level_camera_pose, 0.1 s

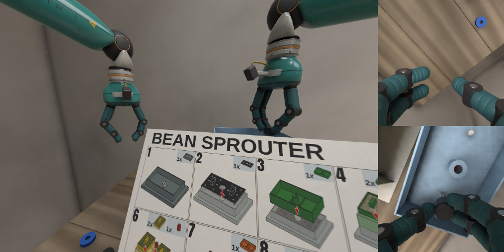R 197 60 299, -1 100 2, -28 -2 96, 14, tips 0 -15 146, 12 14 146, -12 18 146. L -181 101 353, 0 100 0, -86 0 -51, 26, tips 0 22 145, 12 -21 146, -12 -21 146. Base. Camera 313, 0 20 98, 100 0 0
R549515325499600502472498596014t500500500i500500500m500500500 L455525338500600500414500449026t500500500i500500500m500500500 B500500500

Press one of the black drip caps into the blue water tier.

R549520325499600502472498596000t500510496i500493498m500490497 L455525338500600500414500448026
